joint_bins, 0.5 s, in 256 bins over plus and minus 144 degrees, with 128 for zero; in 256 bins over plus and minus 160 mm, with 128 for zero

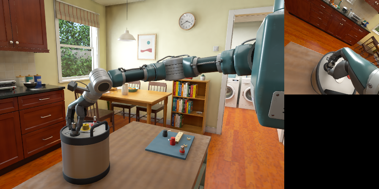R joints 81 16 -92 72 49 -63 78, 693 45 1041, 2 15 -99, 99 -13 0, 18, tips 14 31 124, 24 64 125, 5 64 125, -10 41 58, -22 40 52. Torso joints 827. Base. Camera 147 521 1310, 46 -87 -19, -88 -47 2

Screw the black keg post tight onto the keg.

127 113 130 110 125 104 159 9 128 128 128 128 128 128 128 128 128 127 130 126 128 129 128 129 128 128 128
